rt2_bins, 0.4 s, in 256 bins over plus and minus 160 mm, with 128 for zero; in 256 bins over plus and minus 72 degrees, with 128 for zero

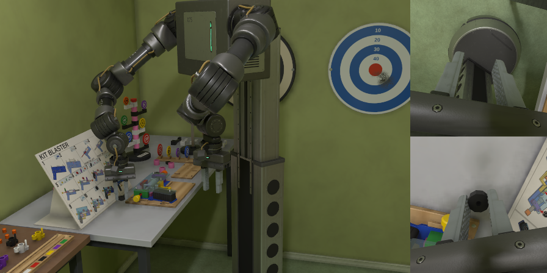R 408 -145 58, 0 0 -100, 95 -32 0, 23. L 249 249 181, 0 0 -100, 42 -91 0, 37. Base. Camera 992 1447 716, -50 -83 -25, -85 52 -3

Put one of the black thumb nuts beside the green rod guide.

0 123 124 149 128 128 193 223 128 128 128 128 128 128 168 128 128 128
